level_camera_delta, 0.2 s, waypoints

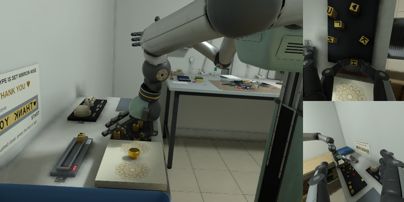R -11 28 1111, -44 7 -89, -88 12 45, 126, tips 0 -75 145, 23 74 147, 0 74 147, -23 74 147. L -23 317 690, -18 96 21, 98 19 1, 13, tips 0 17 145, 23 -97 134, 0 -14 146, -23 -97 134. Base. Camera 1152, 2 27 96, 100 -7 0

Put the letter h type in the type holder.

R500500500500500500500 L499484500500500500487t500490496i500507505m500513495r500506504 B500500500
